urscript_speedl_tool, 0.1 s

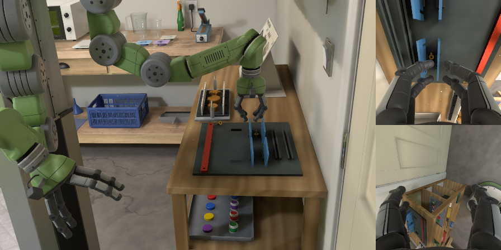R -237 511 699, 60 80 -2, -80 60 -1, 126, tips 18 -74 147, 18 74 147, -18 74 147, -18 -74 147. L 177 552 1240, 1 99 12, -100 0 10, 17, tips 18 17 146, 18 -17 146, -18 -17 146, -18 17 147. Base. Camera 640, -3 42 91, 100 6 0

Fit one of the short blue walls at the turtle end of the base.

speedl(in_tool([0.000, 0.000, 0.000, 0.00, 0.00, 0.00]), a=5) # right
rq_move(0) # right
set_thumb([0.000, 0.000, 0.000]) # right
set_index([0.000, 0.000, 0.000]) # right
set_middle([0.000, 0.000, 0.000]) # right
set_ring([0.000, 0.000, 0.000]) # right
speedl(in_tool([0.004, 0.003, 0.037, 0.00, 0.00, 0.00]), a=5) # left
rq_move(221) # left
set_thumb([0.000, 0.000, 0.000]) # left
set_index([0.000, 0.013, -0.002]) # left
set_middle([0.000, 0.016, -0.001]) # left
set_ring([0.000, -0.016, -0.005]) # left
set_base([0.000, 0.000, 0.00])
